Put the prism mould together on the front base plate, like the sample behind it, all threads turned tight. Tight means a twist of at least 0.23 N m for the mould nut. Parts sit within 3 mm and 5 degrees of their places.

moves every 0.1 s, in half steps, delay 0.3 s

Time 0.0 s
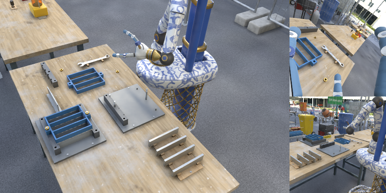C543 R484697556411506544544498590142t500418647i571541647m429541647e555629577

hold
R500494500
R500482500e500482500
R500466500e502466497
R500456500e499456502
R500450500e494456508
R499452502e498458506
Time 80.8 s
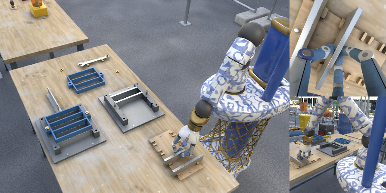C543 R553747427470594482447500585005t500485647i506506644m493506644e609624472

Ri486486488m513487489
R499494502i487486489m513487490
R494476508t500519489m512487490
R485456521
R465454553500500500500i488486490m511488491
R446462580
R440468588t500520489i490486491m510488492
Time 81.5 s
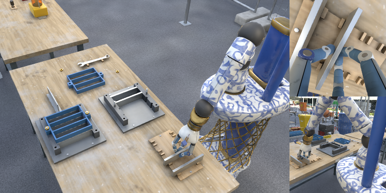C543 R552746427470594482447500585005t500486647i505506644m493506644e609623473

R436472590i491486491
R438476591m509488492e455484571
R438480591i492486492e458488570
R438482591t500519489i493486492m508489493e465494563
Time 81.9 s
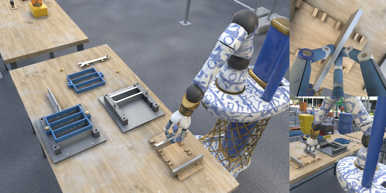C543 R542738442470594482447500585004t500485647i504506644m493505644e603617485

R438484591
R436486590
R435490591i494486493m507489494
R437492593
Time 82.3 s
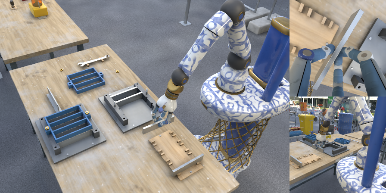C543 R528734463470594482447499585005t500485647i505506644m493505644e594614500

R438494591
R436498590
R441500583499500502500
R458506563t500520489i495486494m506489494
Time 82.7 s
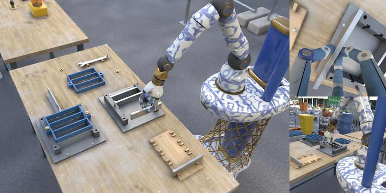C543 R514732483471594482447499585005t500485647i505505644m493505644e587615512

R475510539
R488506516
Ri496486494
Ri497486494m505489495
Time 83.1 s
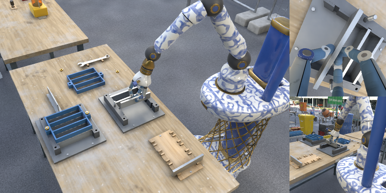C543 R502734501470594482447499585005t500485647i505505644m493505644e580619523

hold
Ri498486494m504489495
R502498501496496502500
R502498501493490503500
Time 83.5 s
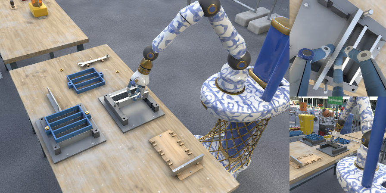C543 R501735503470594482447499585005t500485647i505505644m493505644e578620524

R500498503495492504500
R502500501t500521488
R503502500499500502500
R502502501
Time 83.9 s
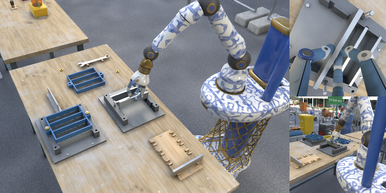C543 R501735503470593479444500583005t500485647i505505644m492505644e578621527

R502500501499500502500
R504500501498500503500
R505500503
R504498505
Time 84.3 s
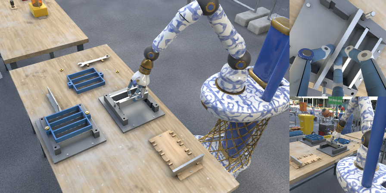C543 R501736503468592478443500582005t500485647i505505644m492505644e577621528

hold
R504498501t500522487m504488495
hold
hold
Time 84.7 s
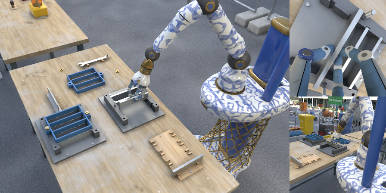C543 R501737504467592477443500582005t500485647i505505644m493505644e578621530

R503498502500500497500
R503500502499500494500
R502502501501500496500
R502502501502500497500
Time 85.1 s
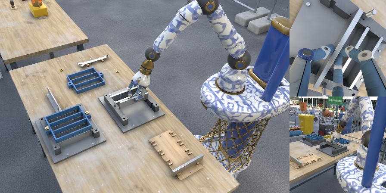C543 R501737504467592477443500582005t500485647i505505644m493505644e577621530

R503504500502500497500
R502504501501500496500
hold
R503498502
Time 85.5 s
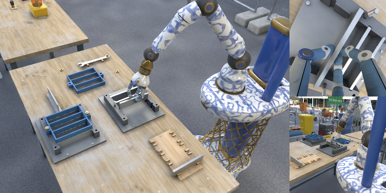C543 R501738504470593478443501582005t500485647i506505644m493505644e576622529

hold
hold
R503506502504500498500
R503514502505500496500
R503522502
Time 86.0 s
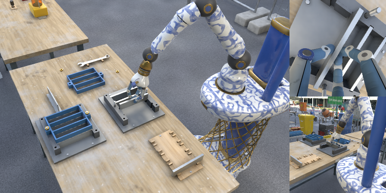C543 R501739503471593478443502582005t500485647i506505644m493505644e575623528

R505524503501500498500
R505522503
R505518503
R505512503
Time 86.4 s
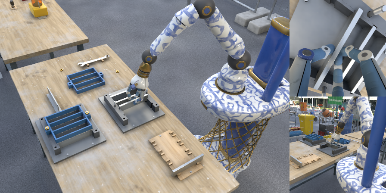C543 R501742503472594480444501583005t500485647i506505644m493505644e573624527

R505506503
hold
hold
R502502504t500512495i497495498m502495498
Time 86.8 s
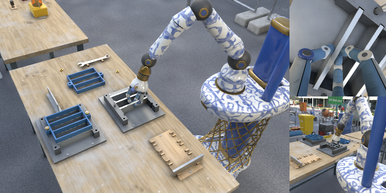C543 R501746503473594480444501583005t500485647i506505644m493505644e571626527

Rt500499500i499500500m501500500
R501502506i501500500m499500500
Rt500499500i502500500m498500500
Rt500499499i502501499m498501499
Rt500499499i503502500m497502500
Rt500493499i510505501m491505501
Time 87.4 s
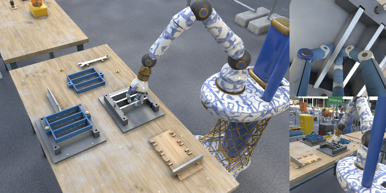C543 R501747504473594480444501583008t500482648i506506645m493506645e571627527

Rt500490499i513506502m488506502
Rt500492499i512505502m489505502
Rt500498499
R500496500t500501500i504502501m496502501
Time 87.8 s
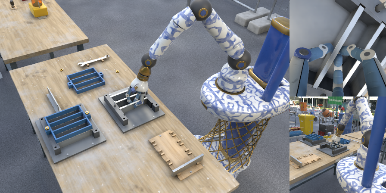C543 R501747504473594480444501583015t500479647i510508644m489507644e571627527

R500472500
R505448493
R522434469
R542436441
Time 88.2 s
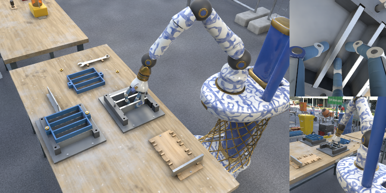C543 R501747504473594480444501583035t500473646i522513646m478512646e571627527

R556456417
R566482407501502498500
R567494403
R568496401500502500500
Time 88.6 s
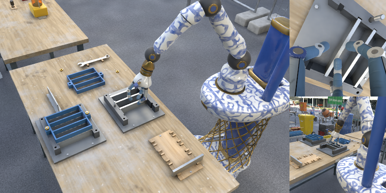C543 R505734497472594480444501583037t500473646i523513647m477513647e580619522

R568500401
R568504401502500501500
R567506403
R568506401500502500500
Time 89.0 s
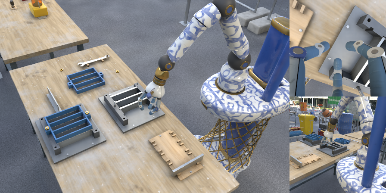C543 R520731476472594480445501583037t500473646i523513647m477513647e590614510

R568508401
R569512399e540512440
R568514401e541516438
R568516401499502502500e545520436
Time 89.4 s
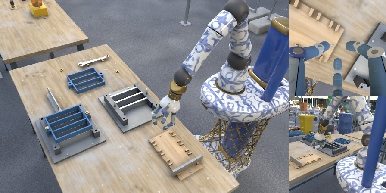C543 R535732453471594481446500584037t500473646i523513647m477513647e599614496

R565516404500502503500e544524438
R562516412e543526442
R547514433
R532510454
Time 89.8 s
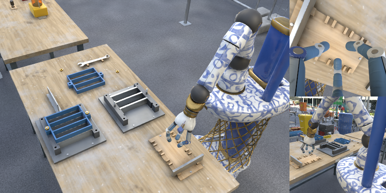C543 R549735431471594481446500584037t500473646i523513647m477513647e609617481

R516504477
hold
hold
hold
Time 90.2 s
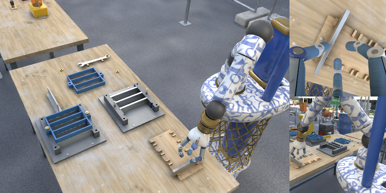C543 R560738415470594482447499585037t500473646i523513647m477513647e616622471

hold
R500518497
R498536496
R498540496
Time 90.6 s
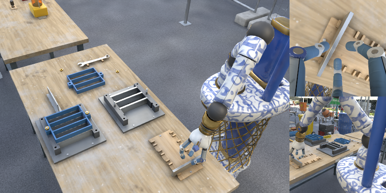C543 R561738414470593481447500585037t500473646i523513647m477513647e617622471

R500532500
R502518501
R500506500
hold
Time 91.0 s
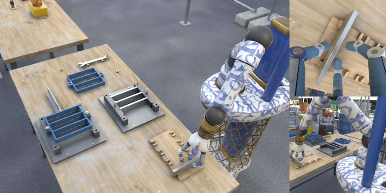C543 R561744414470594481447500585037t500473646i523513647m477513647e615626468

Rt500502500i497499500m503499500
Rt500508500i493496500m507496500
Rt500512500i489494500m511494500
Rt500512500i489494500m511494500
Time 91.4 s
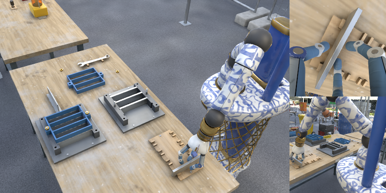C543 R561747414470593481446500584037t500473646i523513647m477513647e615627466

Rt500503499i495497498m505497498
Rt500511494i485491491m515491491
Rt500519488i478486483m522486483
Rt500524485i475484480m525484480
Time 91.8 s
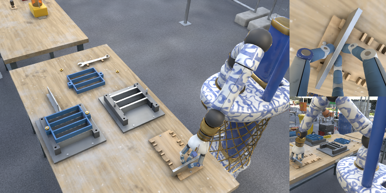C543 R561747414470593481446500584014t500484647i513508647m487508647e615627466

Rt500527483i479484481m522484481
Rt500528482i478483480m522483480
Rt500526483i475483477m525483477
hold
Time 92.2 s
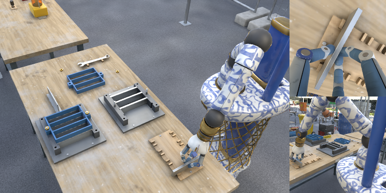C543 R561747414470594481446500584004t500485645i505506643m494506643e615627466

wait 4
R500496503
hold
R500496500
hold
R499492502
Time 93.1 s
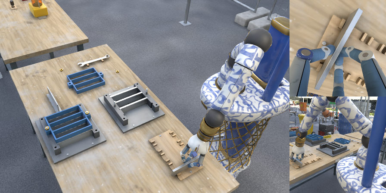C543 R561747414470594481446500584004t500486645i505506643m495506643e615627466

R495474511
R485454524
R463454555
R447466582
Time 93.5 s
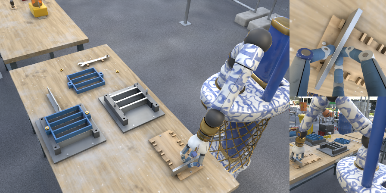C543 R560746414470594481446500584004t500486645i505506643m495506643e615627466

R439470594
R439472594
R439478594500500500500
R437482593
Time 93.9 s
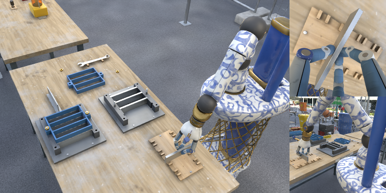C543 R551738427470593481447500585004t500486645i505506643m495506643e611620476

R436482594
R437484595
R439488594
R437492593500500500500
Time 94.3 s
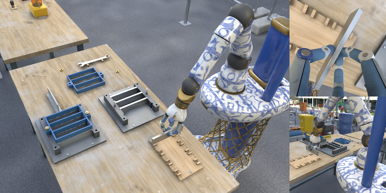C543 R538734448470593481447500584004t500486645i505506643m495506643e602615490

R437492593
R437494593499500502500e461508568
R437498593
R441502590
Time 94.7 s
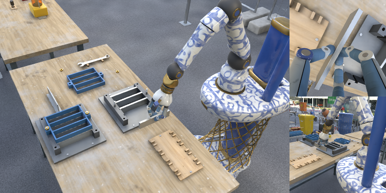C543 R523732470470594481446500584004t500486645i505506643m495506643e593614504

R455506566
R474510540
R489506519
hold
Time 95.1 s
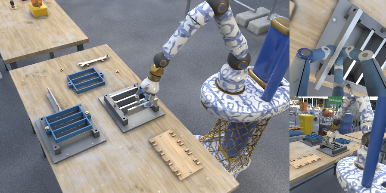C543 R510733489470593481446500584004t500486645i505506643m495506643e585616518

hold
hold
hold
hold
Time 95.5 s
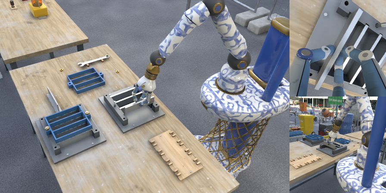C543 R508735493470593481446499584004t500486645i505506643m495506643e582618521

hold
R500498500
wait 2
R503496500
hold
R500496500499498502500
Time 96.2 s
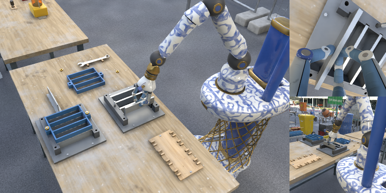C543 R508735493469593481446499584004t500486645i505506643m495506643e582618520

R497494498498496503500
R497496498
R498500499499500502500
R500502500499500502500
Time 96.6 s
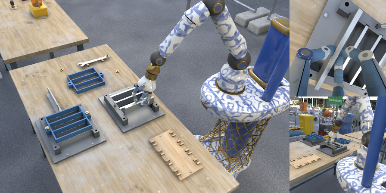C543 R508735493469593481445499584004t500486645i505506643m495506643e582618521

R502502501499500502500
R503502502499500502500
R504502501499500502500
R504500501498500503500
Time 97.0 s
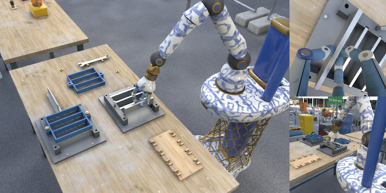C543 R507736492468592480445499583004t500486645i505506643m495506643e581618522

R505500503
hold
R503496502
hold
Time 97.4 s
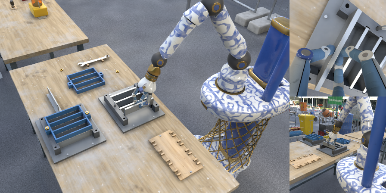C543 R508737492466592479445499583004t500486645i505506643m495506643e581618523

hold
hold
R500494500499500502500
R500490500499500504500
R497488498
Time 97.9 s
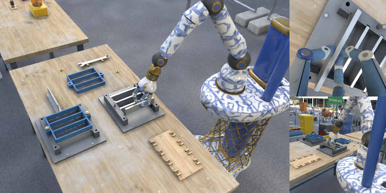C543 R508737493466592479445499583004t500486645i505506643m495506643e581618523

R493490495499500502500
R495494497
hold
hold
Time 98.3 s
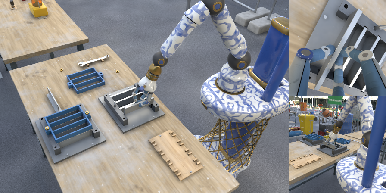C543 R507735492464591478445498584004t500486645i505506643m495506643e582618523

R500498500501500498500
R498500499502502497500
R500500500
R502500501
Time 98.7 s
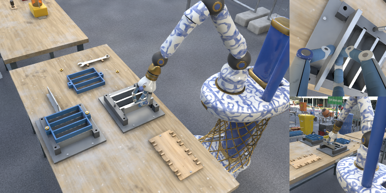C543 R507735492464591478445498584004t500486645i505506643m495506643e581618523

R503500502499500502500
R503502502
R505500503499500502500
R507498505
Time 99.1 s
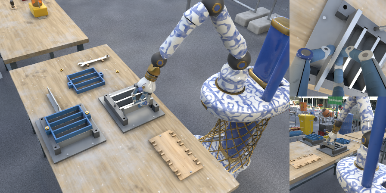C543 R507736492465591479446498584004t500486645i505506643m495506643e581618522

hold
hold
hold
R503498502500498497500
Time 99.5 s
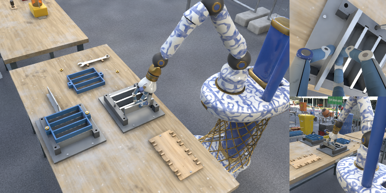C543 R508737492464591479446498584004t500486645i505506643m495506643e581618523

R503500502
R503502502502498497500
R504502501
R504504501502500497500
R503504502
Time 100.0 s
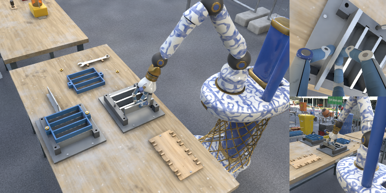C543 R508737492465591478445499584004t500486645i505506643m495506643e580619523

hold
R503498502
hold
hold
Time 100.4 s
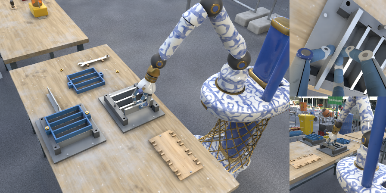C543 R507738492467592480445499583004t500486645i505506643m495506643e579619522

R504506501501500496500
R504514501503502492500
R503520502
R505522503
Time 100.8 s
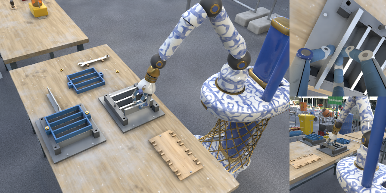C543 R507739492467592480445499583004t500486645i505506643m495506643e579619522

R505522503
R505520503
R505512503
R505504503
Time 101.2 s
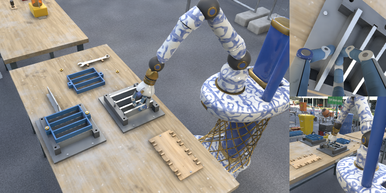C543 R507743492470593481446499584004t500486645i505506643m495506643e576622520

R505500503
hold
hold
R503500502t500520488i481486484m519487484
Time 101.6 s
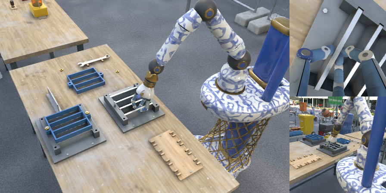C543 R507746492470594481446499584004t500486645i505506643m495506643e574624520

Rt500507497i493495496m507495496
R502500504t500499500i501500500m499500500
Rt500499500i501501500m499501500
R502502504t500499499i501501499m499501499
Rt500499499i501501499m499501499
Rt500495500i506503501m493503501
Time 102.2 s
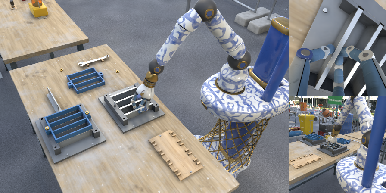C543 R507747493470593481446499584006t500484646i506506643m494506643e574624520

Rt500490500i512505502m488505502
Rt500490501i512505503m488505503
Rt500496500i510504502m491504502
R500496500t500500501m494502502
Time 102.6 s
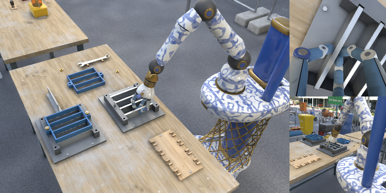C543 R507747493470594481446499584012t500481645i509508643m491508643e574624520

R500478500i503501501
R500458500
R500440500i501500501
R500426500
